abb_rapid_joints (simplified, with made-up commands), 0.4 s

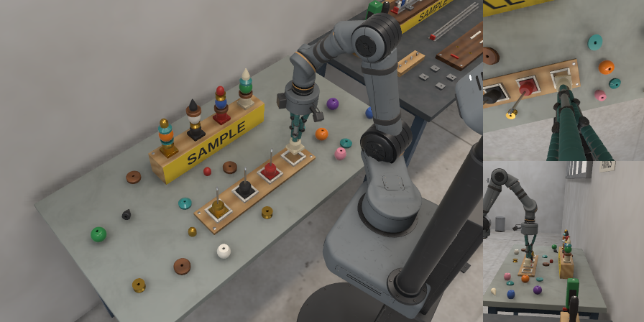R joints 56 -49 13 127 -12 46 -36, 426 -162 965, 1 0 -100, 30 -95 0, 6. Torso joints 767. Base. Camera -16 763 2027, 38 -53 -76, -82 -58 0
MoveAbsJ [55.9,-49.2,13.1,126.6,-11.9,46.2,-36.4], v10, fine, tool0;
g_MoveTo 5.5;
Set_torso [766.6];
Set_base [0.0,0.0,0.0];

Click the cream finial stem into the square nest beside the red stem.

MoveAbsJ [55.8,-49.1,16.9,128.2,-10.1,40.4,-34.5], v60, fine, tool0;
g_MoveTo 0.0;
Set_base [0.0,-0.1,0.0];
